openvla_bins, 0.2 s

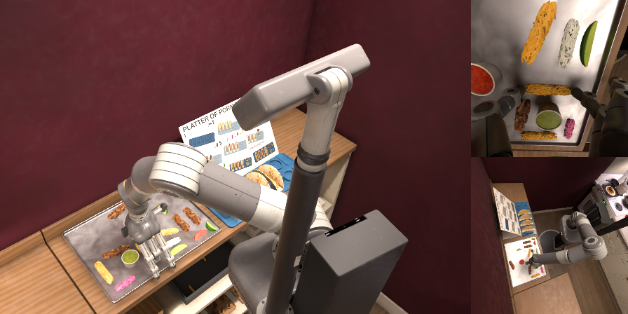R -302 307 1400, -4 75 66, 68 51 -52, 88, tips 0 -58 176, 30 113 166, 0 53 178, -30 109 168. Base. Camera 2083, 5 -74 -67

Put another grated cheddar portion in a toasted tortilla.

129 118 119 128 128 128 123 128 129 128 128 126 129 128 128 128 128 127 128 128 128 128
